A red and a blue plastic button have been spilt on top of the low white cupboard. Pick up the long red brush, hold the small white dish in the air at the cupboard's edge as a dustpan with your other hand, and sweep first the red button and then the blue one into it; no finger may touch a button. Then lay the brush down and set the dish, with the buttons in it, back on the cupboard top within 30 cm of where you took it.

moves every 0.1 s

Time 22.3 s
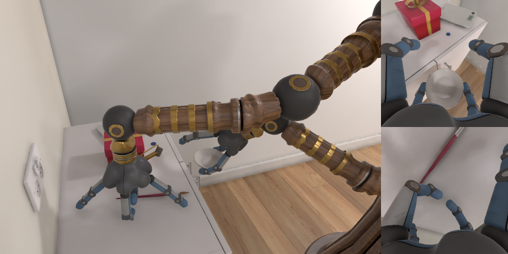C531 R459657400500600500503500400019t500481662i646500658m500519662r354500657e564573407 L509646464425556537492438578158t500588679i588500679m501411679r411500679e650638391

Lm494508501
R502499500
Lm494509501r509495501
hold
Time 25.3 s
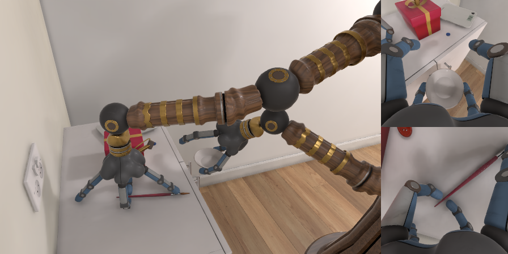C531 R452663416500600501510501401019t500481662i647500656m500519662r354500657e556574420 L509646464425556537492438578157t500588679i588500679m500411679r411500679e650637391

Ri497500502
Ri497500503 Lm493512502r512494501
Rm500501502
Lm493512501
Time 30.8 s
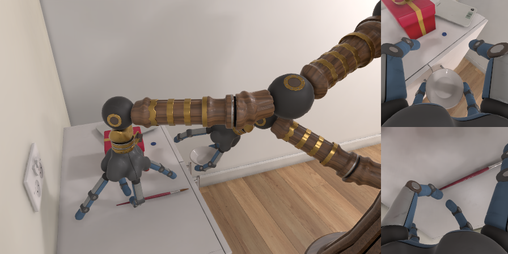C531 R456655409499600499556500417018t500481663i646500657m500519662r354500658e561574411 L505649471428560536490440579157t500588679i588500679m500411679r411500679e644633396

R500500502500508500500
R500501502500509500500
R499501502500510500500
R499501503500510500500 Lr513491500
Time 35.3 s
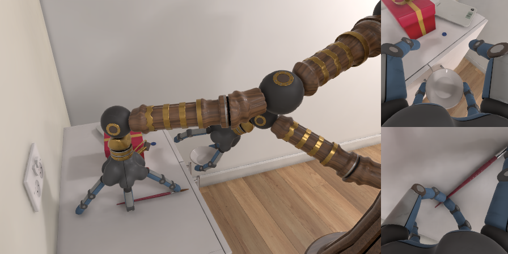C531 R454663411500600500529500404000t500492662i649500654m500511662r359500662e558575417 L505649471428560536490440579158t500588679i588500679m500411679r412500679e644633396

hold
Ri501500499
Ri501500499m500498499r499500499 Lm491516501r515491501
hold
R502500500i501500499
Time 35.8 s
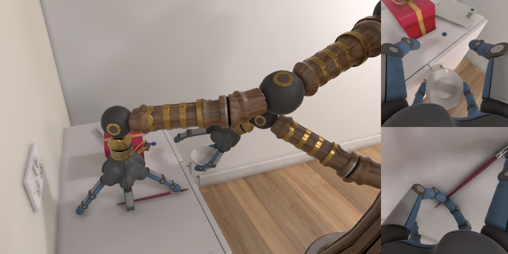C531 R454663411499600500529500404000t500492662i650500653m500511662r360500663e558575417 L505649471428560536490440579157t500588679i588500679m500411679r412500679e644633396

R502498500r501500501
R502495499
R503492499i501500499
R503487498500499500500r499500499
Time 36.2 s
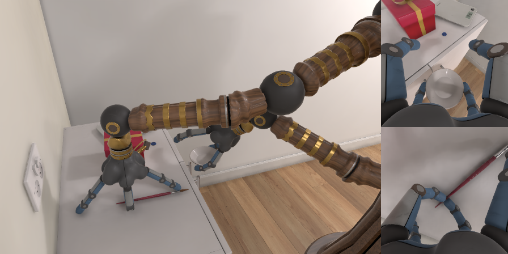C531 R454661411500600500529500404000t500491662i651500653m500511663r360500663e558574416 L505649471428560536490440579157t500588679i588500679m500411679r411500679e644633396

R503484498500498500500
R504484496501495500500i501500499
R505487495501491500500r499500499
R505490494500487500500
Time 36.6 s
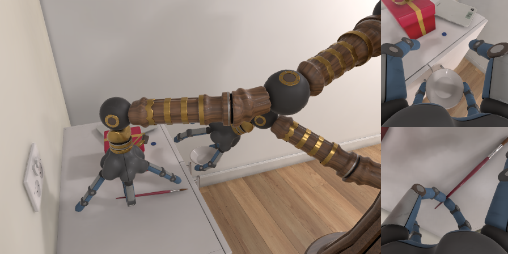C531 R455655410499600500537500407000t500492662i652500652m500511663r362500664e560573413 L505649471428560536490440579157t500588679i588500679m500411679r411500679e644633396

R505493494500485500500i501500499 L501499500
R506495493500483500500 L500500500
R507495493500483501500 L499500500
R507494494500483502500 L499501500
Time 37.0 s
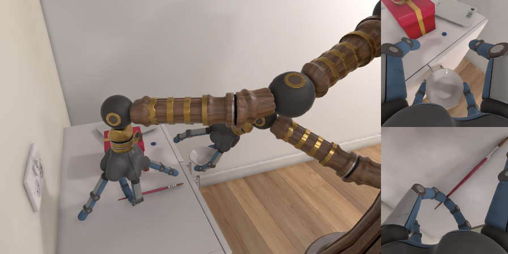C531 R457653407499600499559500419000t500492662i653500651m500511663r363500665e562573409 L504649471428560536490440579157t500588679i588500679m500411679r411500679e644633397

R506494495500483504500e510510492 L499501500m491516500
R507494496500484506500 L499501500
R507494497500485508500 L498501500500500499500
R507493497500486509500 L498501500
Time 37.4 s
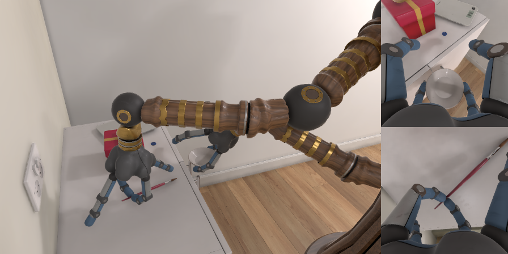C531 R459651405491600498577506437000t500492662i653500651m500511663r363500665e570579402 L503651471429560536490440579157t500588679i588500679m500412679r411500679e643632397

R507492497500486510500 L499501500
R507493497500485510500 L499501500
R507493497500485509500 L499500500
R507493498500486509500 L500500500
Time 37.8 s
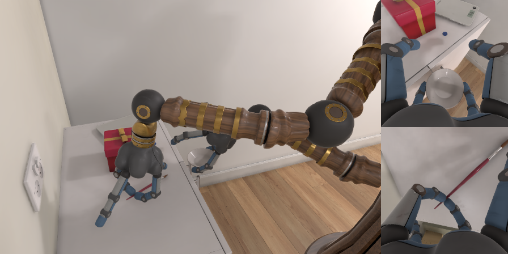C531 R461648404477597494588518456000t500492662i653500651m500511663r363500665e581585395 L502651472429560536489440579157t500588679i588500679m500412679r411500679e642631397

R507493498500486509500 L501500500m491515501r516491500
R507494498499485509500
R506494498499485510500
R506495500500486510500
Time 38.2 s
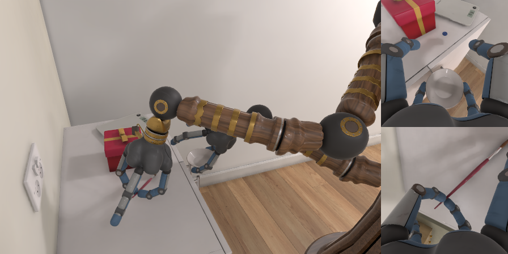C531 R463645403465593486592531476000t500492662i653500651m500511663r363500665e589592393 L502652472429560536489440579157t500588679i588500679m500411679r412500679e642631398

R506496501500486509500
R506498503499485509500
R505499504499485509500
R505499504499487509500
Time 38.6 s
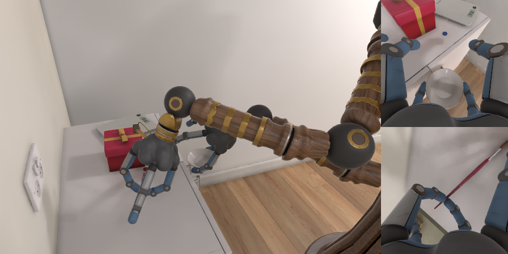C531 R464644404457587477590544497000t500492662i653500651m500511663r363500665e595599394 L502652472429560536489440579157t500588679i588500679m500411679r412500679e642631398

R505498503499489507500e505509504
R503498502500493505500e501500499
R502499501500496503500e499496497
L501499499
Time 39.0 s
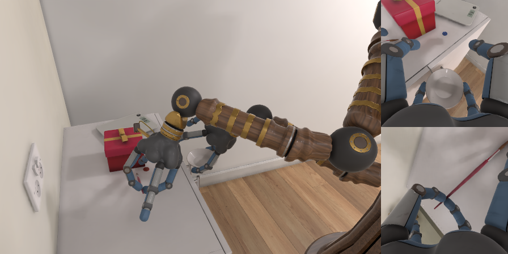C531 R465644405453583471586551507000t500492662i653500651m500511663r363500665e597601394 L502652472429560536489440579157t500588679i588500679m500411679r412500679e642631398

hold
R501499500500500500500 Lm490516501r515490501
hold
R502499499 Lr514490501
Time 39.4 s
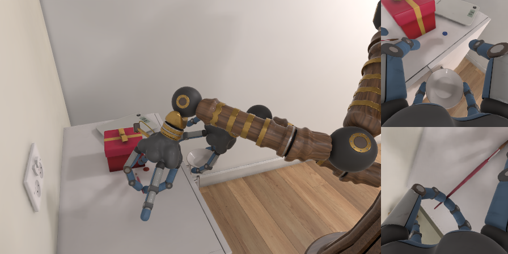C531 R465644405453583470586551508000t500492662i653500651m500511663r363500665e597601394 L502652472429560536489440579157t500588679i588500679m500411679r411500679e642631398

R501500499501500499500 Lm490516500
R500502500503500498500 L501498499
R500505500506500496500 L500498498500500501500
R499509500509500494500 L499498498
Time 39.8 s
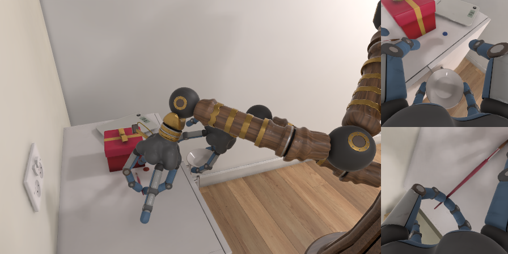C531 R465646405456586474587548510000t500492662i653500651m500511663r363500665e595600394 L502652472428560536490440579157t500588679i588500679m500412679r411500679e642631397

R499512499511500492500 L499499498r516491500
R499513500513500491500 L498498498
R501511503512499491500
R505510504510499492500 L500498499r516491500
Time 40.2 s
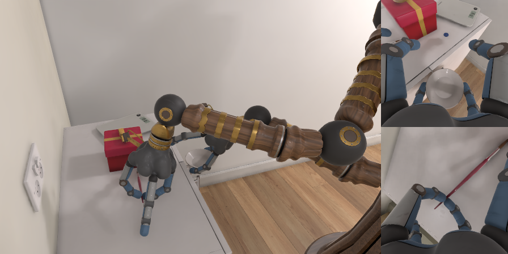C531 R465652406468594490593533518000t500492662i653500651m500511663r363500665e590598396 L501652471428560536490440579157t500588679i588500679m500412679r411500679e641631397

R510507504507499493500
R514503504505499494500
R517500506503499495500 Lm490515500r517491501
R519500506502499495500
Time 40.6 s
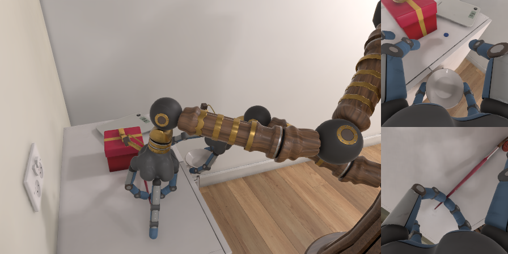C531 R470655409477597497595523521000t500492662i653500651m500511663r363500665e589598397 L500652471428560536490440579157t500588679i588500679m500412679r411500679e641631397

R520500506502499495500
R520499506501498495500
R520499506501498495500 Lm490515500
R519499506501499495500
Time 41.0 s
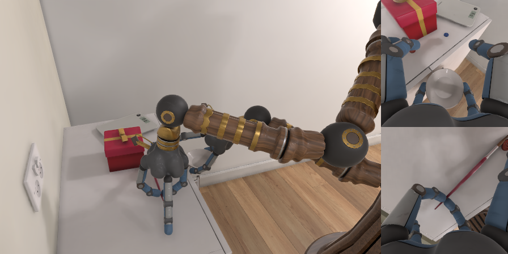C531 R479655412484599499596516524000t500492662i653500651m500511663r363500665e592599396 L500652471428560536490440579157t500588679i588500679m500412679r411500679e641631397

R519499505501499494500
R520498506502498494500
R520499506502499495500
R519499506501499495500
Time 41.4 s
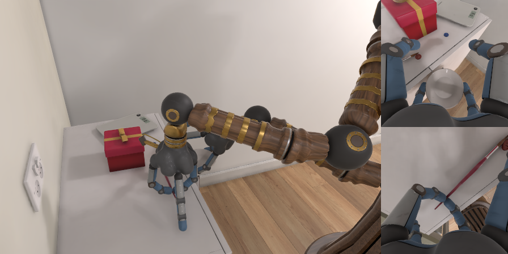C531 R487655415492600500596508526000t500492662i653500651m500511663r363500665e595601395 L500652471428560536490440579157t500588679i588500679m500411679r411500679e641631397

R519499506501499495500
R518499506501500496500
R516499505501503497500
R512499505501506497500e500494495
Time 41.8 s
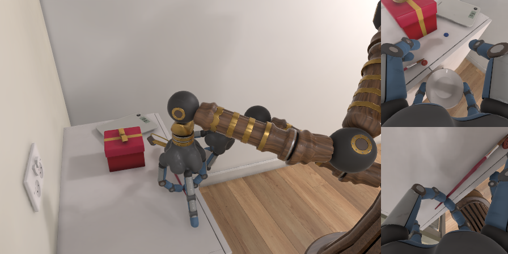C531 R495655417497600501597502525000t500492662i653500651m500511663r363500665e597602394 L500652471428560536490440579157t500588679i588500679m500411679r411500679e641631397

R508499504501509498500e498487491
R504499503501510499500e497488493
R502498501500508500500
R502499501500505500500
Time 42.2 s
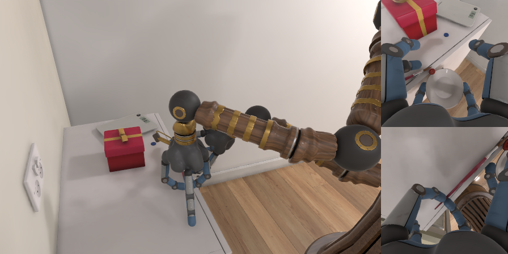C531 R497655419499600502599500512000t500492662i653500651m500511663r363500665e597598391 L500652471428560536490440579157t500588679i588500679m500411679r411500679e641631397

hold
hold
hold
R501498500500501500500
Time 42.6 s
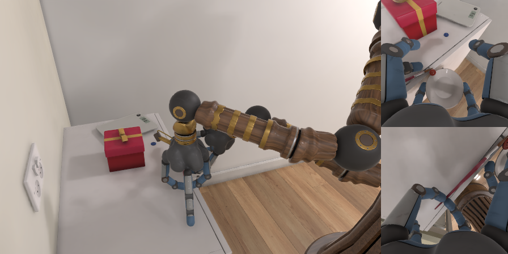C531 R497655419500600502599500511000t500492662i653500651m500511663r363500665e597598391 L500652471428560536490440579157t500588679i588500679m500411679r411500679e641631397

R502499500 L501499499
R503499500500501500500 L501500499
R503499500500501500500 L502501500
R503498500500501500500 L502500500
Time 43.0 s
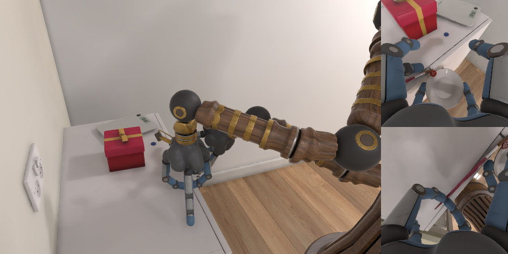C531 R497655419500600502600500509000t500492662i653500651m500511663r363500665e598598391 L501652471428560536490440579157t500588679i588500679m500411679r412500679e641631397

hold
R502499500
Lm490516501
hold
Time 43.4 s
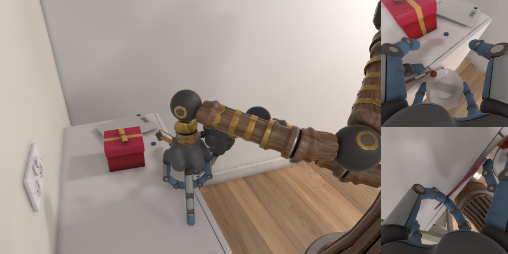C531 R498655420500600502600500508000t500492662i653500651m500511663r363500665e598598391 L501652471428560536490440579157t500588679i588500679m500411679r411500679e641631397

hold
R500499499 L501499499500500501500
R499499499 L502499499500500502500
R498499498 L503499500499501503500
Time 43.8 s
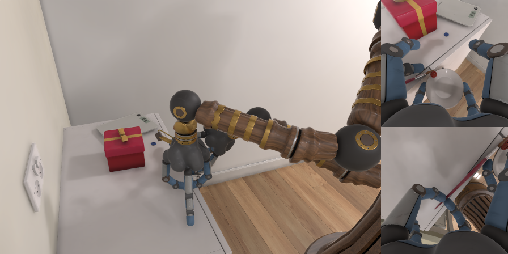C531 R497655419500600502600500508000t500492662i653500651m500511663r363500665e597598391 L501653471427559536491440579158t500588679i588500679m500411679r412500679e642632397

R497499498 L504499501498501504500
R495499497 L504499501498500505500
R492499497 L504500501498499506500
R490498496 L505501501498500507500
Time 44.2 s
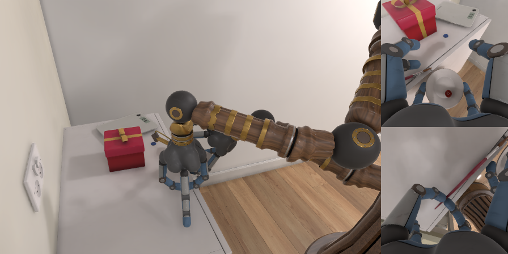C531 R494655418500600502600500508000t500492662i653500651m500511663r363500665e595597391 L502653471423554534495442581157t500588679i588500679m500411679r412500679e645633396

R490498497 L505501500498500508500
R489499496500501501500 L504500500497500508500
R488499496 L504500500497500507500
R490498497 L504501500498500505500
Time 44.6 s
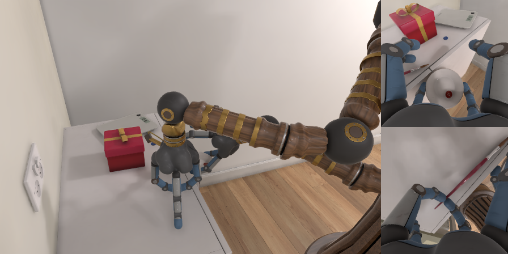C531 R489655417500600502600500508000t500492662i653500651m500511663r363500665e591594393 L503653472418547533502445584157t500588679i588500679m500411679r412500679e648636394

R492498497 L504500501499500504500
R494498497 L503499501499500503500
R497499499 L502499500500500502500
R500499499 L502499499500500501500
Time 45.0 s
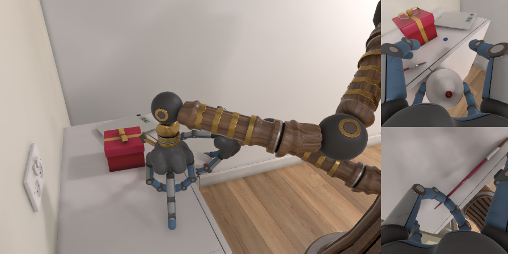C531 R486655416500600502600500507000t500492662i653500651m500511663r363500665e588592393 L503653472416543532505446584157t500588679i588500679m500411679r412500679e650637393

R501499499 Lm490517500
hold
hold
R499499500500499500500 L502499500
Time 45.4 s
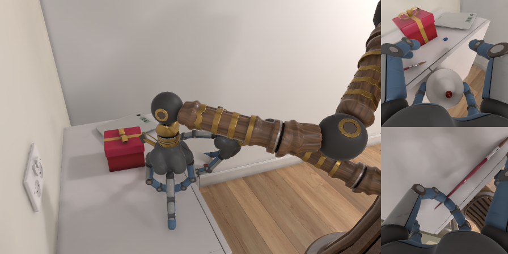C531 R485655416499600502600500508000t500492662i653500651m500511663r363500665e588592393 L504654472416543532505446584157t500588679i588500679m500412679r411500679e650637393

R496499501500498501500 L503499501
R492498503500498503500 L503499503
R488498505499497504500 L502498506
R486498508499496504500 L500497511501500499500
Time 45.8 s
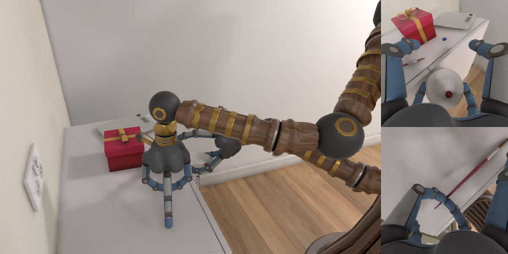C531 R481655417496600501599504511000t500492662i653500651m500511663r363500665e586592395 L504654474416543532505446584157t500588679i588500679m500412679r411500679e650636394

R485498512499495505500 L498498516501500498500
R487498516498495505500 L495497520501500498500
R490498518498496505500 L493497522501500497500
R492498520499496505500e494507511 L492497523501500497500
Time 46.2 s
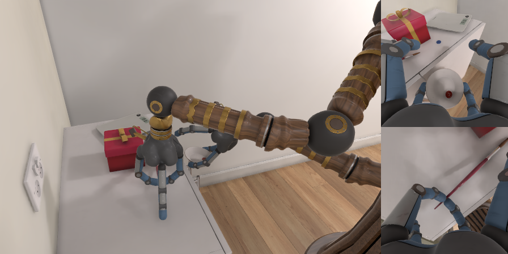C531 R475654424490599498598510518000t500492662i653500651m500511663r363500665e583593398 L502653482417545533503445583157t500588679i588500679m500412679r411500679e646632400

R494499520499496504500 L492497523501500497500
R496499522499496504500 L492497522501500497500
R498498522499497504500 L492497522501500498500
R499498520499497504500 L492497522501500498500
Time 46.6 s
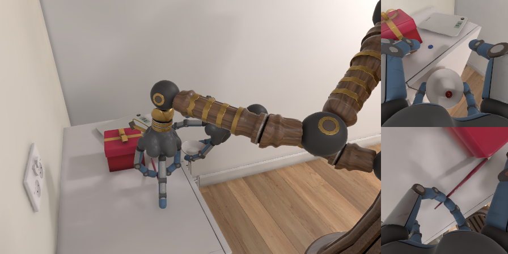C531 R472654434484599496596516524000t500492662i653500651m500511663r363500665e582595402 L497653493419548533500444583157t500588679i588500679m500412679r411500679e639624408

R499499520500497503500 L492497523501500497500m490516501
R500499520500497503500 L492497523501500497500
R501499519500497503500 L493497522501500497500
R501499516499497503500 L494497519
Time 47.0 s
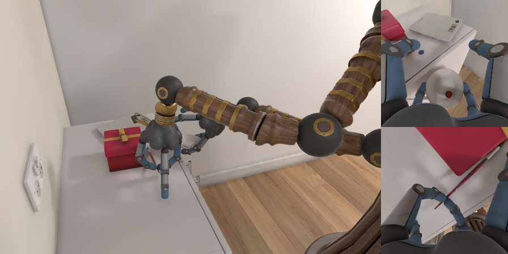C531 R471654443480598494594521528000t500492662i653500651m500511663r363500665e581598405 L493653503421551534498442582157t500588679i588500679m500411679r411500679e633614416

R501499513499498502500 L495497515501501498500m490516500
R501499510500499501500 L497498510
R501499506500499501500 L498497506501500499500
L500498502
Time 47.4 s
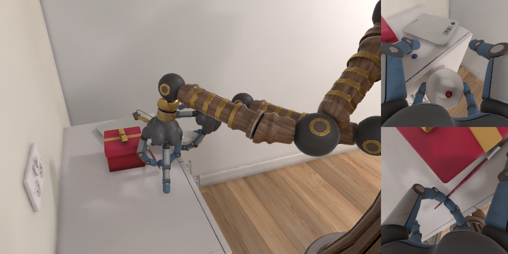C531 R471654447478597493592523530000t500492662i653500651m500511663r363500665e580599406 L491653508422552534497442581157t500588679i588500679m500412679r411500679e628608420

hold
Lr517490501
hold
hold
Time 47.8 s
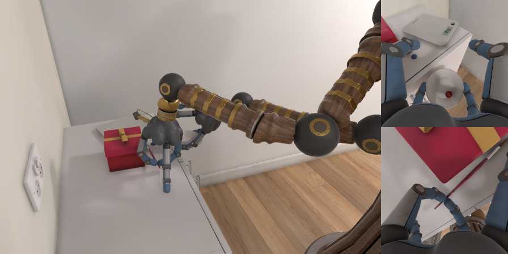C531 R471654447478597493592523530000t500492662i653500651m500511663r363500665e580599406 L491653509422552535497441581157t500588679i588500679m500412679r411500679e628608420

L502499499499500501500
R502499500 L501500499499500503500
R504499501 L501500499499500503500
R507499502501499499500 L501500499499500503500
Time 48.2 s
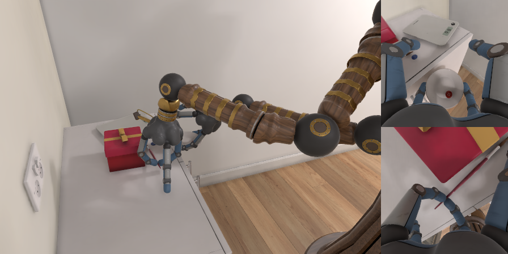C531 R472655448478597493592523530000t500492662i653500651m500511663r363500665e581599406 L491653508421551534498442582157t500588679i588500679m500412679r411500679e629608420

R510499504501498497500 L500499499499500503500m490515500
R512499505501498495500 L500500499499500503500
R514499506502499495500 L499499499
R514499506503498495500
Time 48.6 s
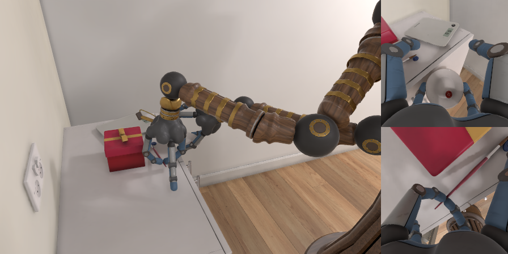C531 R477655450484598494593517533000t500492662i653500651m500511663r363500665e581600407 L490654508419548533501444583157t500588679i588500679m500411679r411500679e628608420

R515499506503498494500
R515498506502499493500
R515498506502500493500 Lr518491501
R513499505502501494500
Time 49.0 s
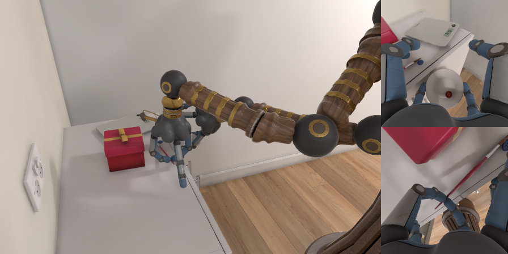C531 R483655453493600498593507535000t500492662i653500651m500511663r363500665e580600408 L490654508419548533501443582157t500588679i588500679m500411679r412500679e628608420

R510499504502504495500
R507499503502507495500
R504499502501509497500e494498504
R502499502501510499500 Lr517491500
